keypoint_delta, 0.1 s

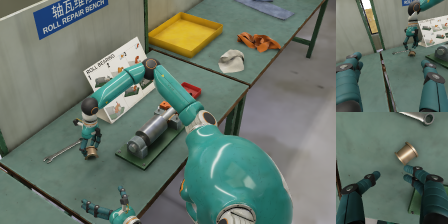R -322 1162 1121, -12 99 -3, 40 7 91, 51, tips 0 -35 145, 12 34 146, -12 33 146. L -208 1063 793, -66 7 75, 74 23 63, 126, tips 0 75 145, 12 -74 147, -12 -74 147. Base. Camera 1258, 1 65 76, 100 -2 0

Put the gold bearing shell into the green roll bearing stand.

R486512524493504524537500480t500500500i500500500m500500500 L500500500 B500500500
